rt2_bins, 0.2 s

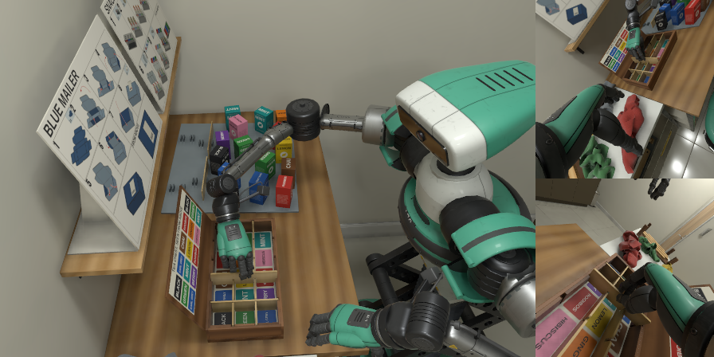R 538 -1 86, -2 19 -98, -15 97 19, 0, tips 19 41 124, 24 54 126, 6 51 125, -10 43 56, -22 42 51. L 375 300 247, 0 -1 -100, -77 64 -1, 96, tips 15 12 123, 21 -106 124, 4 -106 125, -13 -107 122, -28 -104 102. Base. Camera 571 683 1026, -10 -73 -68, -99 14 -1

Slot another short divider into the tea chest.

0 129 128 124 128 128 128 255 128 128 128 128 128 128 128 128 128 128 128 128 128 128 128 128 128 128 128 128 128 0 128 128 128 128 128 128 128 128 128 128 128 128 128 128 128 128 128 128
